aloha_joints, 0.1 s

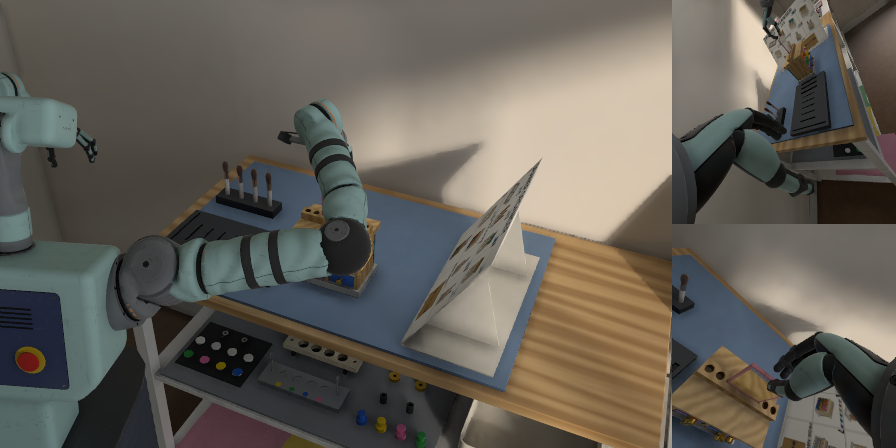R joints 144 117 -111 109 107 -92 74, 484 -493 1040, 0 0 -100, 89 -45 0, 11, tips 13 27 105, 18 52 106, 4 51 106. L joints 91 63 -47 98 133 -84 6, 541 102 1017, 2 -9 -100, -26 96 -9, 69, tips 12 1 105, 18 -80 105, 3 -80 105. Torso joints 146. Base. Camera -749 -574 1799, 82 5 -58, 8 -100 2
[1.587, 1.101, -0.818, 1.710, 2.314, -1.459, 0.097, 0.85, 0.012, 0.001, 0.105, 0.018, -0.080, 0.105, 0.003, -0.080, 0.105, 2.513, 2.036, -1.946, 1.897, 1.876, -1.613, 1.284, 0.14, 0.013, 0.027, 0.105, 0.018, 0.052, 0.106, 0.004, 0.051, 0.106, 0.146, 0.000, 0.000, 0.000]

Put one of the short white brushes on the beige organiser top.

[1.587, 1.100, -0.818, 1.709, 2.313, -1.459, 0.096, 0.85, 0.012, 0.001, 0.105, 0.018, -0.080, 0.105, 0.004, -0.080, 0.105, 2.517, 2.025, -1.927, 1.882, 1.900, -1.641, 1.287, 0.14, 0.012, 0.027, 0.105, 0.017, 0.052, 0.105, 0.004, 0.051, 0.106, 0.146, 0.000, 0.000, 0.000]
